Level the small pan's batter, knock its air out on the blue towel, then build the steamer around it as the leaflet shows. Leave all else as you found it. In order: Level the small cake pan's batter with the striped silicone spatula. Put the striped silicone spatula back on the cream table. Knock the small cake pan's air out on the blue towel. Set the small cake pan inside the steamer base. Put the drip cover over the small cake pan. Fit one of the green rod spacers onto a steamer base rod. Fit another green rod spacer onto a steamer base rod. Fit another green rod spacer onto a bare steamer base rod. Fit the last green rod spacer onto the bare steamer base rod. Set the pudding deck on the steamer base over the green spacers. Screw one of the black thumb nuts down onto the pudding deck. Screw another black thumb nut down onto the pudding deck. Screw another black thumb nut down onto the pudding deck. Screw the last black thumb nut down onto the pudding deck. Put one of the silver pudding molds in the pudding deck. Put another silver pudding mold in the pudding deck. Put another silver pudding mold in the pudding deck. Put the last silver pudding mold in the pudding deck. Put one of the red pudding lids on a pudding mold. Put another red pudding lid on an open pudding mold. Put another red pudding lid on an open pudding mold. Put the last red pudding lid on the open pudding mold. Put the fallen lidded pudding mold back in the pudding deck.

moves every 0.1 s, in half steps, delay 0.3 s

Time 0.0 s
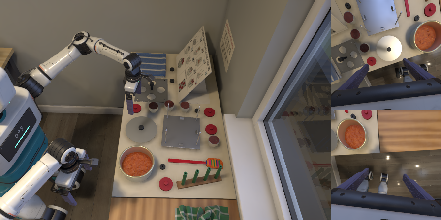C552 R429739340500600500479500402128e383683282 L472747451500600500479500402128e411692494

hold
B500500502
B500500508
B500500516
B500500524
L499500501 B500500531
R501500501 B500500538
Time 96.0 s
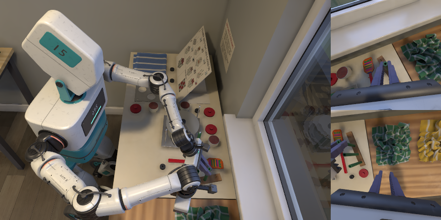C552 R523750325500600500475500403026e451695309 L560770371555582485474500403014e500712453

L501444501
L502414504
L501398511
L498398538e502444531
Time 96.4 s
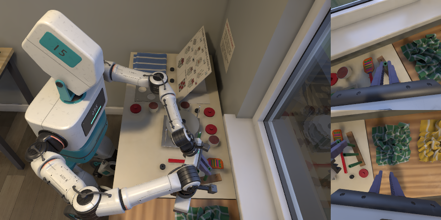C552 R523750325500600500475500403026e451695309 L560770371555582485474500403014e500711453

L496412567e506448565
L498438595
L497464611
L496480618
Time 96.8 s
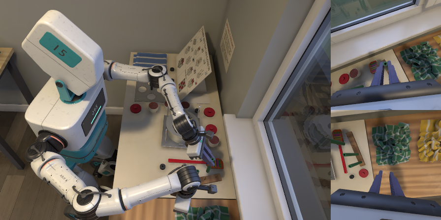C552 R523750325500600500475500403026e451695309 L560748375555582485474500403014e500701456

L495484619e495496614
L495484619e486496611
L495486622501498501500e479502607
L496486621e471508603
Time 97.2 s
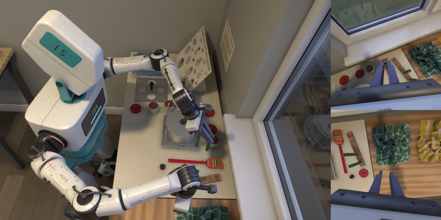C552 R523750325500600500475500403026e451695309 L559738397556582485474500403014e501697478

L496484621e466510598
L495484619e458510594
L496484618e454512587
L496484609e453512576
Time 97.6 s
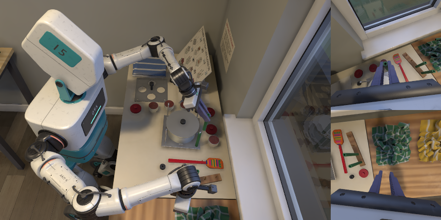C552 R523750325500600500475500403026e451695309 L558734423556582485474500403014e497698502

L497490596
L498510565
L499528534
L501524511
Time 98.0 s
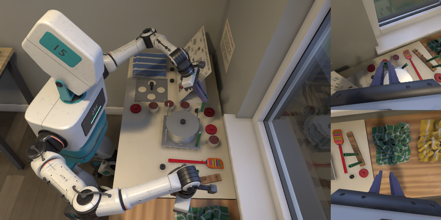C552 R523750325500600500475500403026e451695309 L557730449556582485474500403014e487700522

hold
L500500500
hold
hold
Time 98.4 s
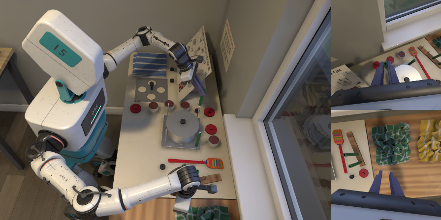C552 R523750325500600500475500403026e451695309 L556734458555582485474500403014e482704528

L500502500
L500506500
L500510500
L500510500
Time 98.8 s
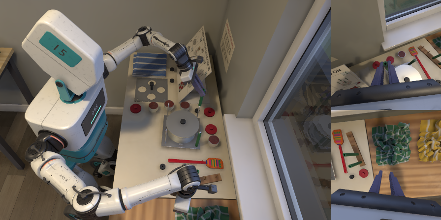C552 R523750325500600500475500403026e451695309 L556734458555582486475500403014e482704528

L500510500
L500510500
L500510500
L500510500
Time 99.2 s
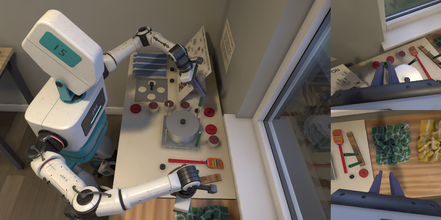C552 R523750325500600500475500403026e451695309 L556735458555582486475500403014e482704529

L500510500
L500508500
hold
L500502500
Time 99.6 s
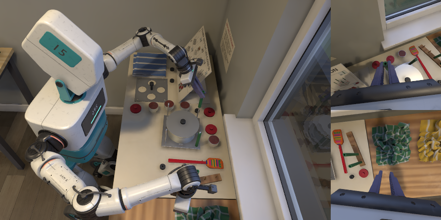C552 R523750325500600500475500403026e451695309 L556738458555582486475500403014e481705529

hold
hold
L500522500
L500548500
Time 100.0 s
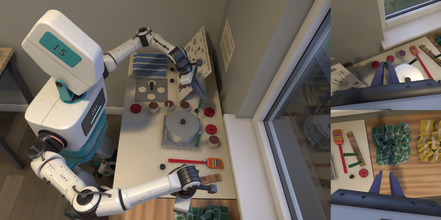C552 R523750325500600500475500403026e451695309 L556739458555582486475500403014e481706529

L501572501
L501584501
L500588500e493520507
Re499494501 L499582499
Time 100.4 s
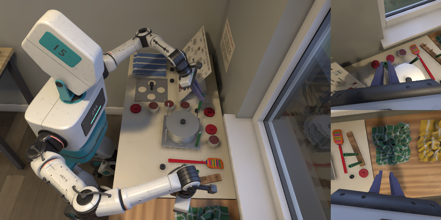C552 R523750325500600500475500403026e451695309 L556744458555582486475500403014e481707530

L500560500
L499544501500500500512
L499524501
hold
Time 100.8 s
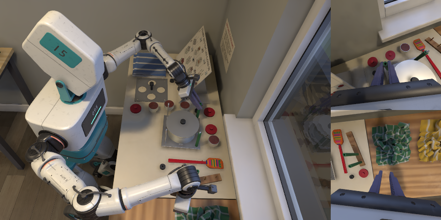C552 R523750325500600500475500403026e451695309 L557762458555582486475500403014e480712532

R500500500
L500500500
hold
hold
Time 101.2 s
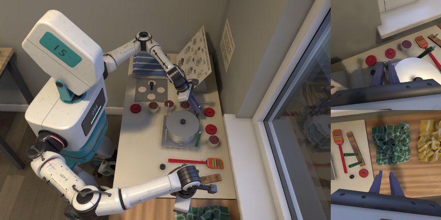C552 R523750325500600500475500403026e451694309 L556768458556582486475500403025e479714532

hold
hold
hold
hold
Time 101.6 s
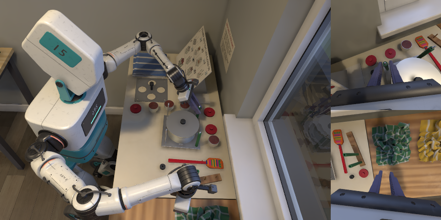C552 R523750325500600500475500403026e451694309 L557768458555582486475500403026e480714532

hold
R496500483 L500472500
R491500465 L500440497
R486500450 L498410490
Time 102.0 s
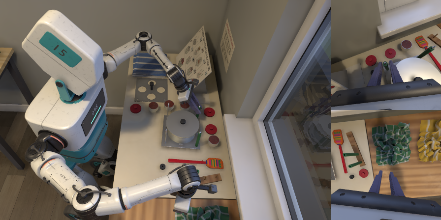C552 R523750325500600500475500403026e451694309 L556768458555582486475500403026e480714532

R484500446 L495396479500500500508
R488500451 L486410447500500503500
R490500464 L477438412502500507500
R495502482 L473476390502500507500
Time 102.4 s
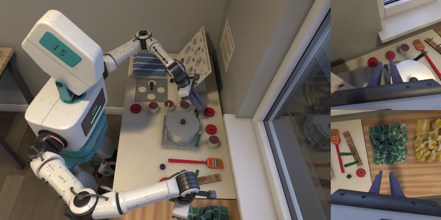C552 R522750319500600500475500403026e449695307 L556757457556582486475500403026e480711531

R498502493 L470504381503500505500e553476411
R500500500 L468518380502500507500e547476403
L468518380502500507500
L468520380502500507500
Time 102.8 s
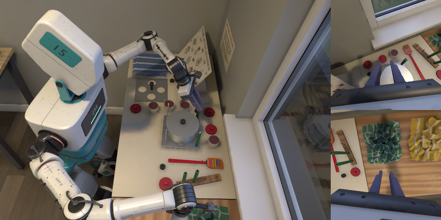C552 R520750311500600500475500403026e446696304 L553743444553584486474500403033e490704518

L468520380500500506500
L468520380500502506500
L468518380500502506500e508496383
L468518380502500507500e497492384
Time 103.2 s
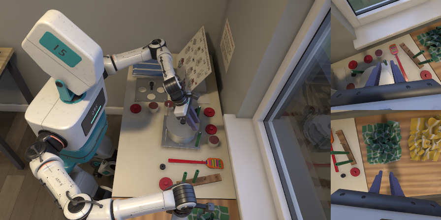C552 R520750311500600500475500403026e446695304 L546746418548587488475501403034e500700495

L468518380500500506500
L468516386500502506500
L472518397500502506500
L482528430
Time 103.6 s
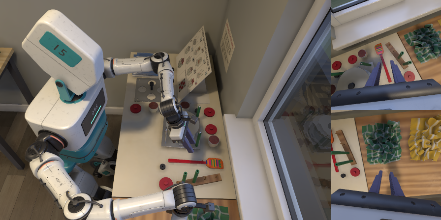C552 R520750311500600500475500403026e446695304 L539751388543590490475501403034e502700469

L491536465499500501500
L499524489
L500508497
L500500500
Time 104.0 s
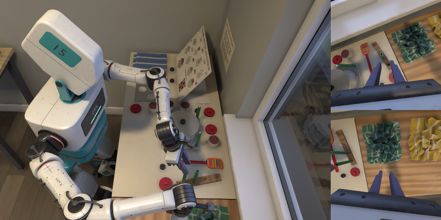C552 R520750311500600500475500403026e446695304 L533756367540591491475501403034e497702448

hold
L501504501
L501522501
L501542501
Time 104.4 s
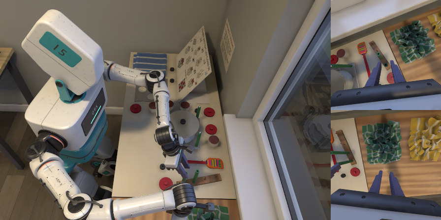C552 R520750311500600500475500403026e446695304 L533759365539591490475500403034e497704446

L501552499e503520503
L501548499
L500528500
hold
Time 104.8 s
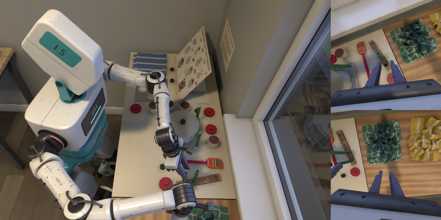C552 R520750311500600500475500403026e446695304 L533764366539591490475500403034e498706447

L500500500
L500500500500500500466
hold
hold
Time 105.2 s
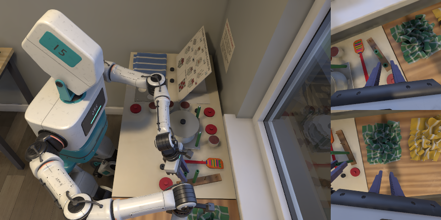C552 R520750311500600500475500403026e446695304 L533770365539591490475500403034e498709447

hold
hold
hold
hold
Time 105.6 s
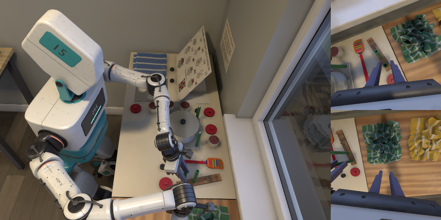C552 R520750311500600500475500403026e446695304 L533770365539591490475500403033e498709447

hold
L500472500
L500442503
L495422520500502500500
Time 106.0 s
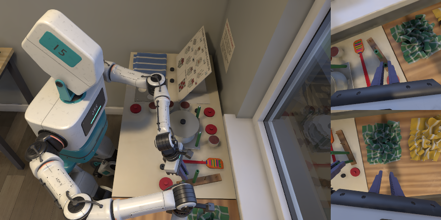C552 R520750311500600500475500403026e446695304 L533770365539591490475500403014e498709447

R502500504500500500508 L492420544500504500500
R513502525 L489436578500506500500e519464584
R524504551500500497500 L481456604500508500500e520472612
R538508583498500496500 L479468619501508501500
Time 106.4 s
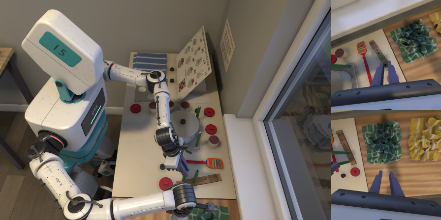C552 R520750311500600500475500403026e446695304 L533760367539591490474500403014e498704449

R547510604498500493500 L478470620501508501500
R551510613498500493500 L479472619501510501500
R553510615498500493500 L478472620503510503500
R554512616500500494500 L478472620503508503500e475496617
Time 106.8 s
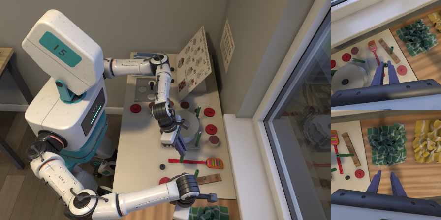C552 R524751321502600499475500403034e450695308 L529748387540591487469500405014e502698471

R553512615500500494500 L479470619501508501500e465498617
R551510611498500493500 L479470619501508501500e456504614
R545510600498500493500 L479470619501508501500e448512612
R530524568 L479470619501510501500e438514605
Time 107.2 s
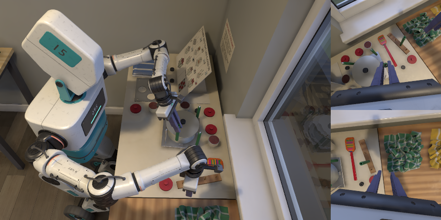C552 R536753346506600498475500403034e461696323 L524742413538591484462500408014e499698497

R516534533 L478470617501510501500e429516600
R508524510 L480472611501508501500
L483478600501508501500
L488502570
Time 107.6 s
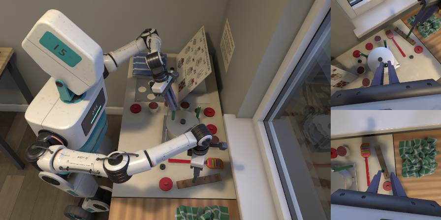C552 R545757367509600497475499403034e469698342 L519735439537591481456500410014e487700521

L493524537501502501500
L498522514
hold
hold
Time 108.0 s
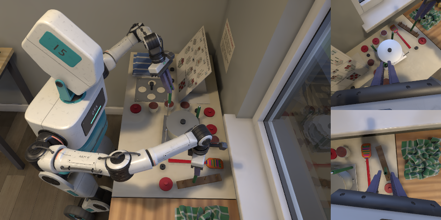C552 R545760369510599497475500403034e469700343 L516731458536591479451500413014e472705537

hold
L501502499
L501506499
L500508500
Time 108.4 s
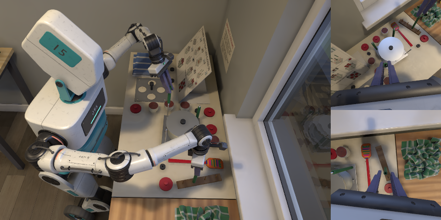C552 R545760369510599497475500403034e469700342 L515734461536591480450500413014e470706539

L500510500
L500510500
L500510500
L500510500
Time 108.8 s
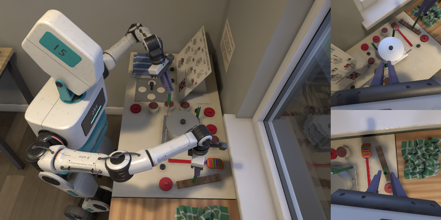C552 R545760369510599497475500403034e469700342 L515735461536591480450500413014e470706539

L500510500
L501508501
L501508501
L499508501
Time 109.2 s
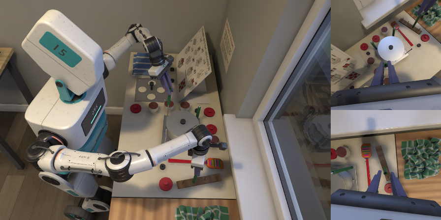C552 R545760368510599497475500403034e469700342 L515737461536591480450500413014e470707539

L500500500
hold
hold
hold
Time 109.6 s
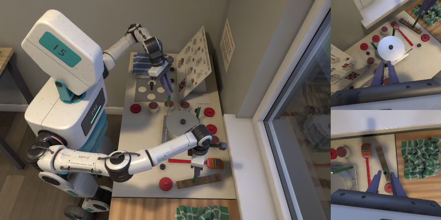C552 R545760368510599497475500403034e469700342 L515738461536591479450500413014e469708540

hold
hold
hold
L499498501
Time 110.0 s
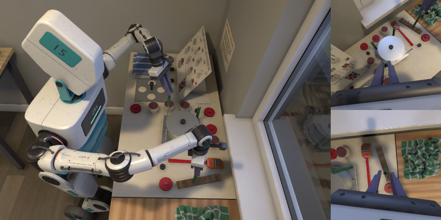C552 R545760368510599497475500403034e469700342 L515738461536591480450500413014e469708540

L497494503
hold
hold
hold
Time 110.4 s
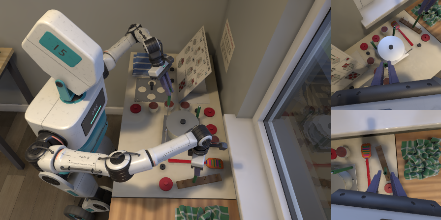C552 R545760368510599497475500403034e469700342 L515738461535591480450500413014e469708540

L500502500
L500506500
L500508500
L500508500
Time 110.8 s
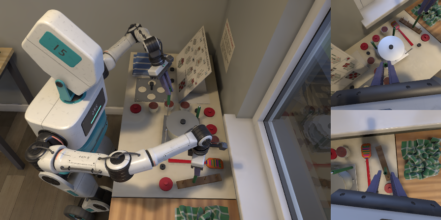C552 R545760369510599497475500403034e469700342 L515738461536591480450500413014e469707540

L500506500
L500504500
hold
hold
